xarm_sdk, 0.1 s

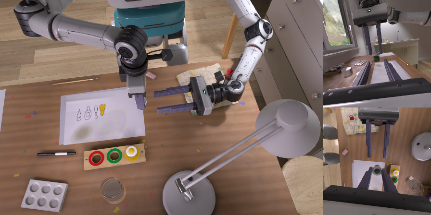R 502 -101 921, 0 0 -100, 99 -11 0, 35. L 500 -42 883, 0 -100 1, -100 0 0, 51. Base. Camera 924 -100 1629, -47 7 -88, 17 98 -1
right.set_servo_cartesian([501.5, -100.6, 920.9, 179.8, 0.0, 83.5])
right.set_gripper_position(234)
left.set_servo_cartesian([500.0, -42.3, 883.4, 44.7, -89.6, 45.2])
left.set_gripper_position(340)
base.move(0.0, 0.0, 0.0)

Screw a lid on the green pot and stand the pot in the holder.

right.set_servo_cartesian([501.3, -100.6, 921.6, 179.8, 0.0, 110.5])
right.set_gripper_position(168)
left.set_servo_cartesian([500.0, -77.8, 883.4, 47.6, -89.6, 42.4])
base.move(-0.2, 0.0, 0.0)
